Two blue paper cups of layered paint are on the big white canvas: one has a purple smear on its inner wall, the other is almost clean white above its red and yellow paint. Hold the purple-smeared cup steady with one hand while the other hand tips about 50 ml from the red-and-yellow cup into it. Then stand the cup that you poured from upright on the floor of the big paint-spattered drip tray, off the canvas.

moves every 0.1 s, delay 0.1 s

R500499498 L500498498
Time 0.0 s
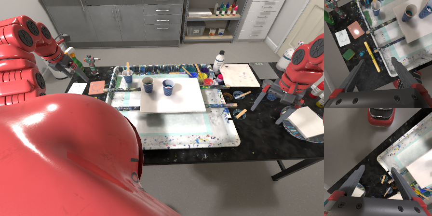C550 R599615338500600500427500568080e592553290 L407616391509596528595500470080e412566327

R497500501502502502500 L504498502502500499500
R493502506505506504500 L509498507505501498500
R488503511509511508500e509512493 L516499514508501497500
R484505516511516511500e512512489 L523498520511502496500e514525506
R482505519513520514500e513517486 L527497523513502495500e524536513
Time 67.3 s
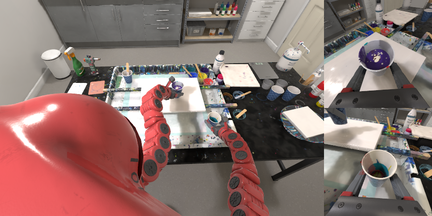C550 R575689383483550585598500520059e572640279 L530668420553558562575501434059e499633329

R484497493500491500500 L541493443499524501500
R491497496500494500500 L539494439499525500500
L535494438499524500500
L532494435499525500500
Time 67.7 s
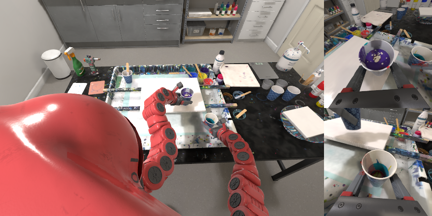C550 R571689381475550583596500529059e572640278 L542666403566559546557501418059e504632323

R499498498 L529493434499525501500
L528493434498524503500
R499498498 L529493438498522506500
L532493453496517510500
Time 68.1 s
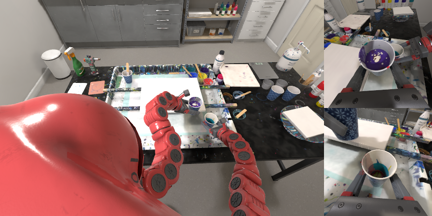C550 R570689381474551582595500530059e573640279 L551665384574560529535501406059e508632317

L533493471496512513500
L530493486495507515500
L524494495497503514500
L515495499498501511500
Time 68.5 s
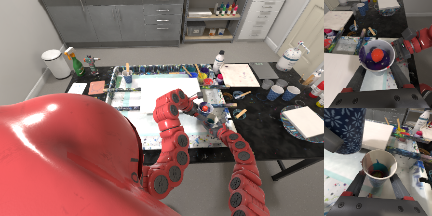C550 R570689381474551582595500530059e573640279 L561663375568571516522500402059e515628316

L508495500499500508500
L503496500499500505500
hold
hold
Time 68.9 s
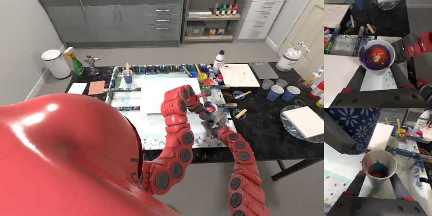C550 R570689381474551582595500530059e572640279 L564663375562577514521501402059e519624318

hold
hold
hold
hold
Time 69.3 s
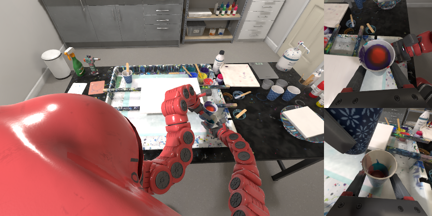C550 R570689381474551582595500530059e572640279 L564663375562578514521501402059e519624319

hold
hold
hold
hold
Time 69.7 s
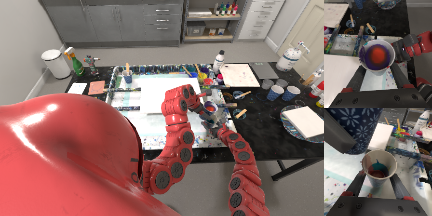C550 R570689381474551582595500530059e572640279 L564663375562578514521501402059e519624319

L500498499500500501500
L499497498498500506500e507489504
L499496498497500513500
L499495498496500517500e518474513
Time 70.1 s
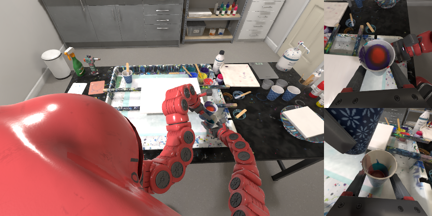C550 R570689381474551582595500530059e572640279 L564663375559579513521500402059e520623319

L498495498496500520500e519473513
Re503497501 L498495498495500521500e517473515
Re503496501 L499494498496500521500e515473517
L499495499496500521500e512474520
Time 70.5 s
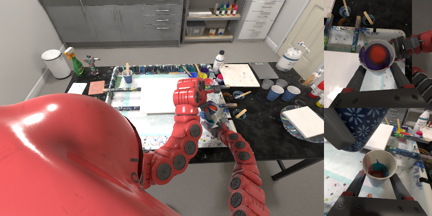C550 R570689381474551582595500530059e572640279 L564662375542591509521500402059e525616322

L499495500496500519500e507475522
L498496500497499514500e504483518
Le501490511
hold
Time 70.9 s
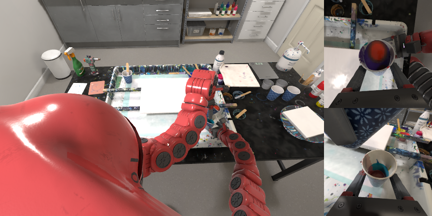C550 R570689381474551582595500530059e573640279 L563661375523597505521500402059e528608328

L499498498500500501500
hold
L500498499
hold
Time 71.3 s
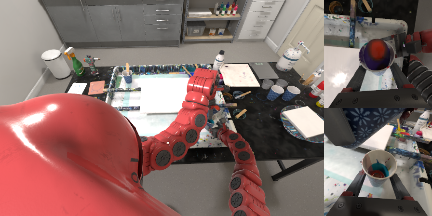C550 R570689381474551582595500530059e573640279 L563661375522598504522500402059e529607329

hold
hold
L500497499502500493500
L500497499504500487500
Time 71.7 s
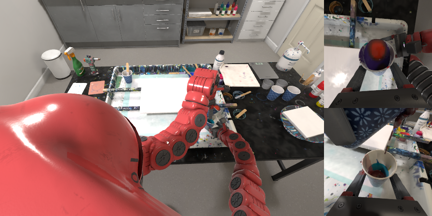C550 R570689381474551582595500530059e573640279 L563661375522598504522500402059e529607329

L499498498505500482500
L499501497505501480500
Re502498501 L498501499505500480500e487524485
L498502499504500480500
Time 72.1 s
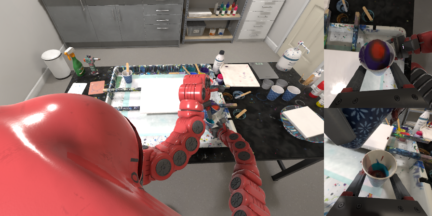C550 R570689381474550582595500530059e573640279 L564661375539592509521500402059e527611324

L499502499504500480500
L500502499504500480500
L500500499504500485500
hold
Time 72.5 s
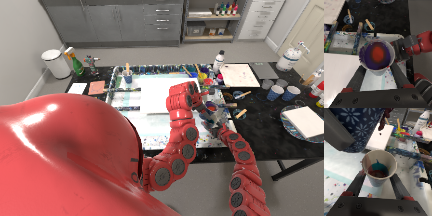C550 R570689381474551582595500530059e573640279 L564662375558581512521500402059e522619319

hold
hold
L500499498
hold
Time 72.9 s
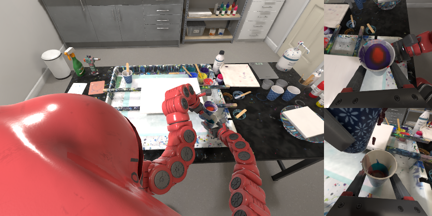C550 R570689381474551582595500530059e573640279 L563662375562577514521501402059e521621318

hold
hold
hold
hold
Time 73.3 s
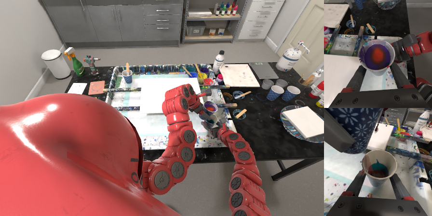C550 R570689381474551582595500530059e573640279 L564662375562577514521501402059e521621318

hold
hold
hold
hold
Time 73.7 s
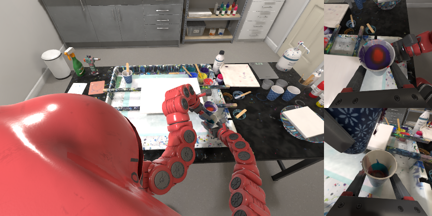C550 R570689381474551582595500530059e573640279 L564662375562577514521501402059e521621318

hold
hold
hold
hold
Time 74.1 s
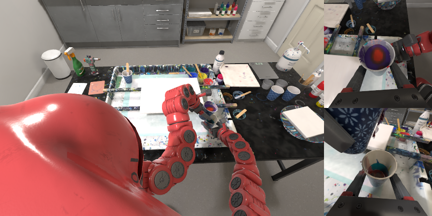C550 R570689381474551582595500530059e573640279 L564662375562577514521501402059e521621318

hold
L498498498498500506500
L496497498496500513500
L495496498495500518500
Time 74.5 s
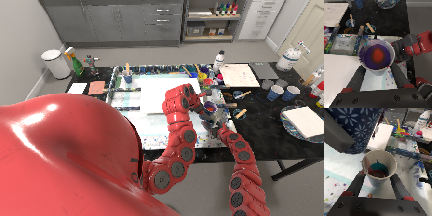C550 R570689381474551582595500530059e573640279 L563663375560579513521500402059e521621318

L495495499496500520500
L494495498496500521500
L494495497496500521500
L493496497496500521500
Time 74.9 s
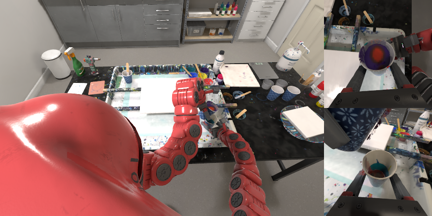C550 R570689381474551582595500530059e573640279 L562662374542590509521500402059e525615322

L494495498496500520500
L494496498496500521500
L494496498496500519500e496473526
L494497499497500515500e494479522
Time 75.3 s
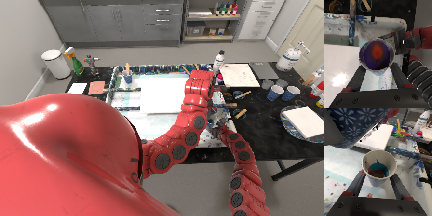C550 R570689381474551582595500530059e573640279 L561661374521598504521500402059e528608327

Le494488514
hold
hold
L500497498
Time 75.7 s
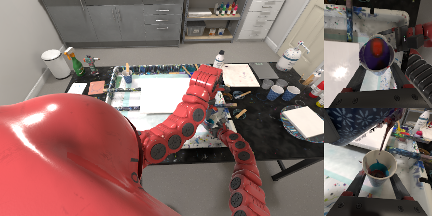C550 R570689381474551582595500530059e573640278 L559661374511599502521500402059e527603331

hold
hold
hold
hold
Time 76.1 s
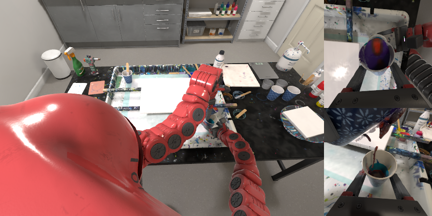C550 R570689381474551582595500530059e573640279 L559661374511599502521499402059e527603332

L502497499502500493500
L503497500504500487500e503515481
L504498499505500481500
Re503498502 L503500498505500480500e501526478
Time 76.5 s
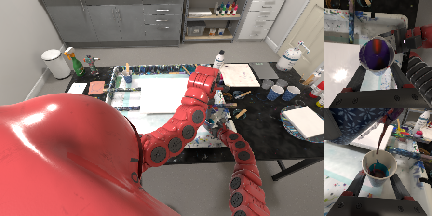C550 R570689381474551582595500530059e573640278 L560661374519598503521499402059e527604330

L503502499505500480500
Re503498502 L503502500505500480500e492527487
L504502500505500480500
L504501500505500480500
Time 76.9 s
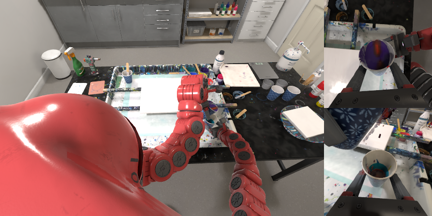C550 R570689381474550582595500530059e573640279 L562661375540591508521500402059e527611323

L504502500504500480500e483525489
L504501500504500481500e482527491
Re500502500 L502500500503499485500e485520494
L501499500
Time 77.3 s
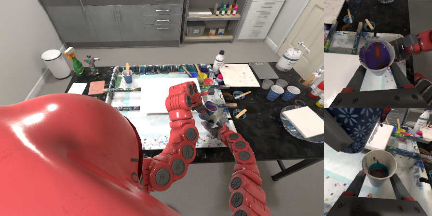C550 R570689381474551582595500530059e573640279 L563662375557581512521500402059e522619319

hold
L501498499501500499500
hold
hold
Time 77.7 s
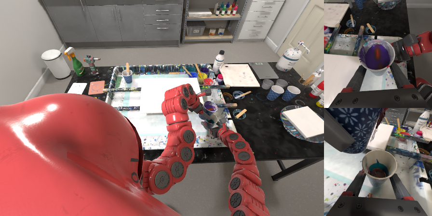C550 R570689381474551582595500530059e572640279 L563662375562577514522500402059e520622318

hold
hold
hold
hold
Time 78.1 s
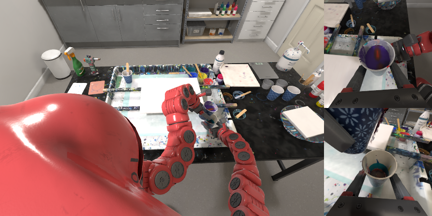C550 R570689381474551582595500530059e572640279 L563662375562578514522500402059e520622318

hold
hold
hold
hold
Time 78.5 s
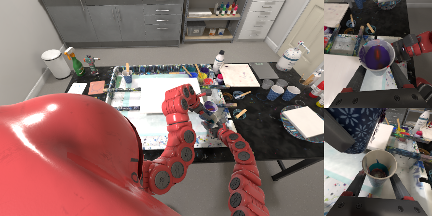C550 R570689381474551582595500530059e572640279 L563662375562578514522500402059e520621318

hold
L496500497501501494500
R500498499 L491502498502500489500
R503498500501502500500 L479503502504498483500e474525493
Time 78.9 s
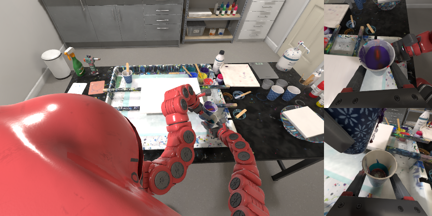C550 R570689381474551582595500530059e572640279 L563662375563576514521500402059e520622318

R506497501501504500500 L467504509505494481500e467530494
R512497503501508500500 L458503525505488484500
R518496506500511500500 L455504540504482489500
R526496508500516500500 L455503554503477494500
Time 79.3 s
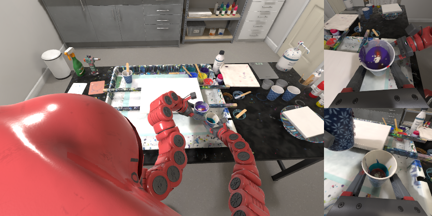C550 R572688382478550584597500526059e572640279 L554664379575563522528500404059e512629316

R532496510500519500500e496497506 L455503561502475497500
R532499510500519500500 L456503563501474498500
R529503509501517500500 L456503563501473499500
R520511506501512500500 L455502563501473499500
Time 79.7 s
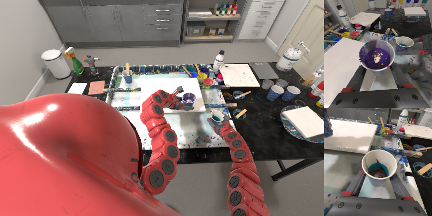C550 R582688385493550586600500508059e571639280 L541666397570559541551500414059e505632320

R513516502500508500500 L455502563501473500500
R507515501 L454501564502472500500
R503513499 L455502563502473500500
R500508498500501500500 L457503559502474500500
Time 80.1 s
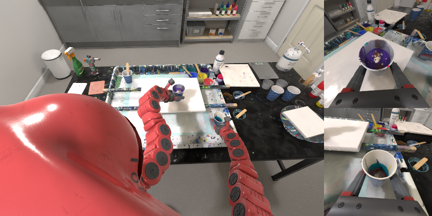C550 R586693387500550587600500499059e572639282 L527667417556559559573500432059e499632327

L460506553502476500500
R500499498 L470511539501482500500
L481517524501488500500
L491518511
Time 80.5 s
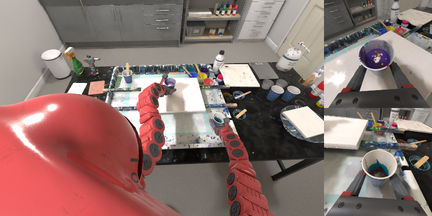C550 R586695387501550587600500499059e572640283 L517670433541558570587500450059e493632334

L496515504
L500509500
hold
L500501498
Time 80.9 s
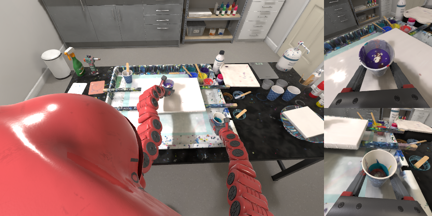C550 R586695387501550587600500499059e572640283 L515675435538557572588500453059e491634335

L500501498500500500500
hold
hold
hold
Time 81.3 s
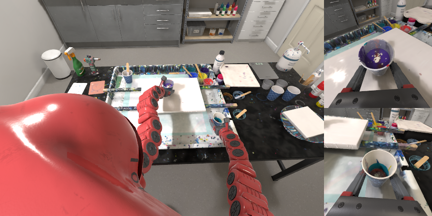C550 R586695387501550587600500499059e572640283 L515675435538557573588500453059e490635335

hold
hold
hold
L501499499
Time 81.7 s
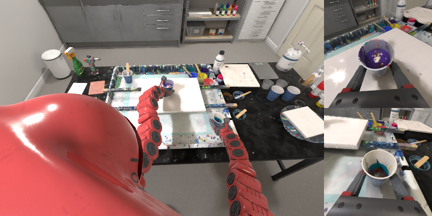C550 R586695387501550587600500499059e572640283 L515675435538557573588500453059e490635335

R500498498500500500521 L501500499500500500513
hold
R499498495 L500499497
R499493489500499500500 L497493492
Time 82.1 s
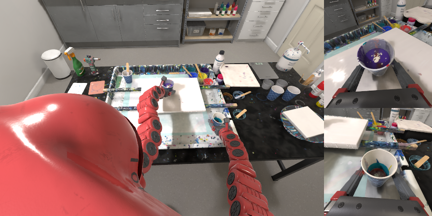C550 R586695387501550587600500499080e572640283 L515676435538557572588500453072e490635335

R498488480 L493486484
R497480470e479514470 L488478476
R500472462e468514466 L484470469500500500508e513497487
R501465456e460507468 L481464463500500500500e519490477
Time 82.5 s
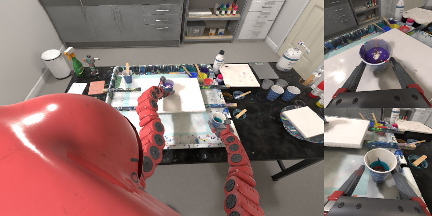C550 R584692381500550586600500500080e569643278 L512672430538557573588500453072e493635332

R504461454e460499474 L480459462
R504461456500501500500 L481458464
R504465461500501500500 L484462469
R503471469 L488467476
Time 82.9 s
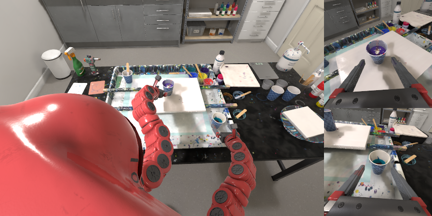C550 R585681368501550587600500499080e557645269 L507660420538557573588500453080e498632325

R501479479 L491475483
R499487488 L495485489
hold
hold
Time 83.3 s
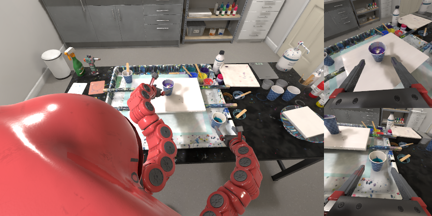C550 R586674362501550587600500498080e551643266 L504654415538557573588500453080e500628323

hold
L500498499
hold
hold
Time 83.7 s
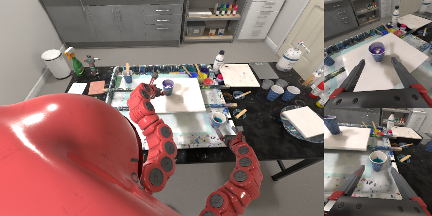C550 R586674362501550587600500499080e551643266 L504653414538557572588500453080e501628323

hold
hold
R500499500
hold
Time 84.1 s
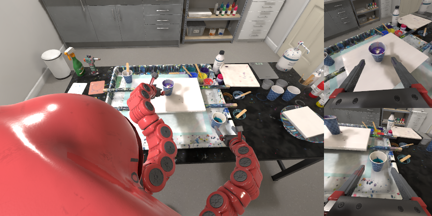C550 R586674362501550587600500499080e551643266 L504653414538557572588500453080e501628323

hold
hold
hold
hold
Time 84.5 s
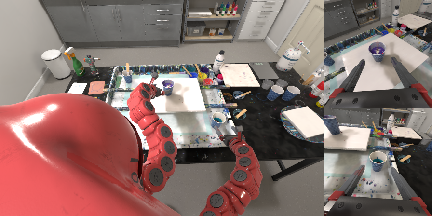C550 R586674362501550587600500499080e551643266 L504653414538557572588500453080e501628323

hold
hold
hold
hold
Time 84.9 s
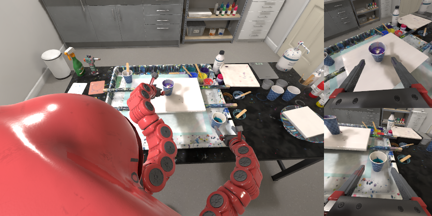C550 R586674362501550587600500499080e551643266 L504653414538557572588500453080e501628323

hold
hold
hold
hold
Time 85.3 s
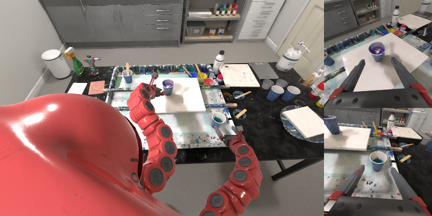C550 R586674362501550587600500499080e551643266 L504653414538557572588500453080e501628323

hold
hold
hold
hold
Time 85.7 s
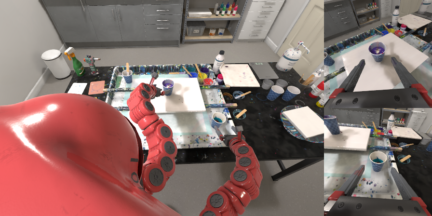C550 R586674362501550587600500499080e551643266 L504653414538557572588500453080e501628323

done
